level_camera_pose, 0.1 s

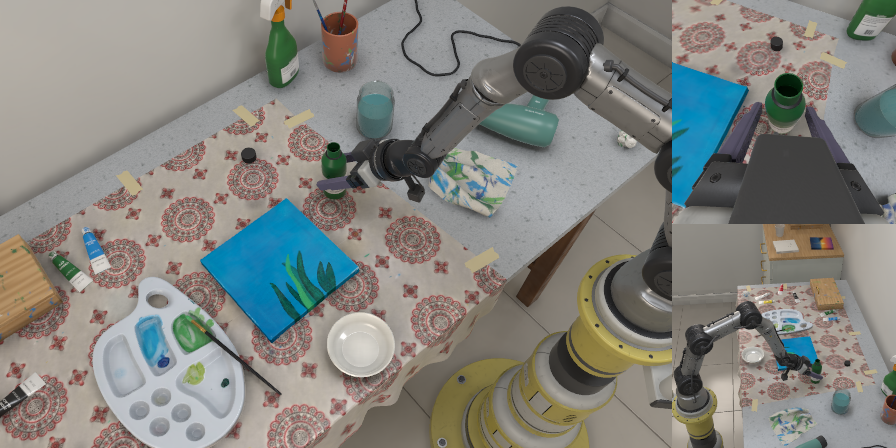R -15 875 667, -60 69 40, 55 0 83, 64. Camera 937, -1 85 53, 100 1 0
R496719417440569540555500583064

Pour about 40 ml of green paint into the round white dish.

R494722418439569540555501583057
